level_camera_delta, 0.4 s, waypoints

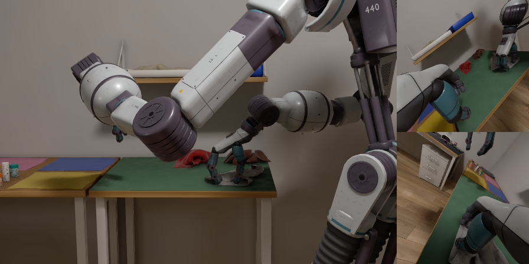R 89 420 1853, 0 100 1, -98 0 19, 38, tips 21 29 153, 30 87 155, 6 87 154. L -235 254 1785, 6 98 17, -36 18 -92, 44, tips 21 -26 153, 30 -91 155, 6 -90 154. Base. Camera 1202, 0 14 99, 100 1 0

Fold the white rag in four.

R501500504500500500500t500500500i500500500m500500500 L500500500500500500499t500500500i500500500m500501500 B500500500
